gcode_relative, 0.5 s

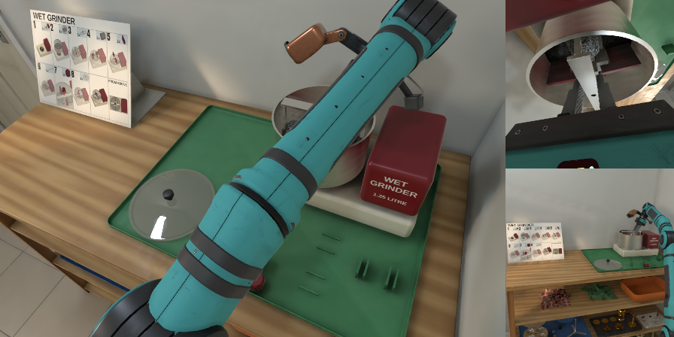R 866 103 207, -11 44 -89, -97 -25 -1, 23. Base. Camera 383 -163 667, 43 50 -75, 67 -74 -10

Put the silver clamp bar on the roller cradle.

G91 G1 X0.0 Y-0.1 Z-6.8 A0.0 B0.0 C0.0 S0.2
